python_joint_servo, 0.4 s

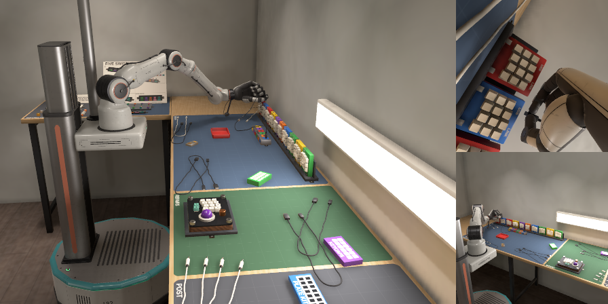R joints -41 68 62 72 -70 -101, 857 394 135, 78 -63 -2, 63 77 14, 0, tips 26 52 155, 26 78 157, 9 64 89, -14 61 79, -31 60 72. Torso joints 498. Base. Camera 351 -1863 659, 12 93 -35, 99 -12 1
arm.servo_j([-0.721, 1.186, 1.089, 1.264, -1.224, -1.769])
arm.gripper.move(0.000)
arm.move_thumb(0.026, 0.052, 0.155)
arm.move_index(0.026, 0.078, 0.157)
arm.move_middle(0.009, 0.064, 0.089)
arm.move_ring(-0.014, 0.061, 0.079)
arm.move_little(-0.031, 0.060, 0.072)
torso.move(0.498)
base.move(0.000, 0.000, 0.000)

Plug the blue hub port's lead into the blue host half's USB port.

arm.servo_j([-0.719, 1.123, 1.154, 1.250, -1.190, -1.755])
arm.move_thumb(0.027, 0.062, 0.149)
arm.move_index(0.027, 0.073, 0.155)
arm.move_ring(-0.014, 0.062, 0.079)
arm.move_little(-0.032, 0.060, 0.071)
